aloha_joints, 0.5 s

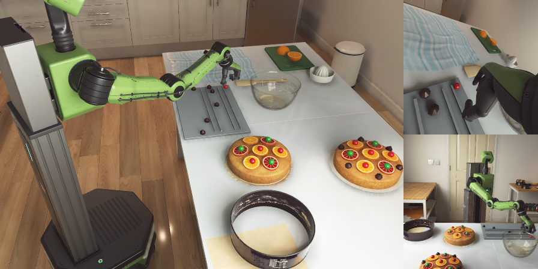R joints 62 -6 48 -77 -4, 747 -76 57, -6 1 -100, 99 15 -6, 26, tips 16 18 107, 16 75 108, 6 44 74, -10 40 66. Torso joints 537. Base. Camera -296 -1197 907, 49 63 -61, 79 -62 0
[1.085, -0.112, 0.832, -1.336, -0.062, 0.27, 0.016, 0.018, 0.107, 0.016, 0.075, 0.108, 0.006, 0.044, 0.074, -0.010, 0.040, 0.066, 0.537, 0.000, 0.000, 0.000]

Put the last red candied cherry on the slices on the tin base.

[1.209, -0.155, 0.504, -1.125, -0.074, 0.27, 0.016, 0.018, 0.107, 0.016, 0.075, 0.108, 0.006, 0.044, 0.074, -0.010, 0.040, 0.066, 0.537, 0.000, 0.000, 0.000]
